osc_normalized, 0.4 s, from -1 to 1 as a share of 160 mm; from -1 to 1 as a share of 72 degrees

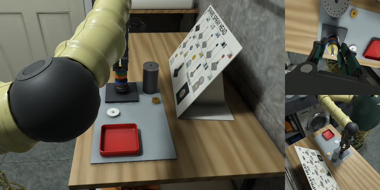R 642 243 139, 0 1 -100, -7 -100 -1, 42. Camera 644 -502 540, 8 80 -59, 100 -9 2

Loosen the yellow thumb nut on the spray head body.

[0.000, 0.000, 0.001, -0.004, 0.002, -0.629, 0.25]
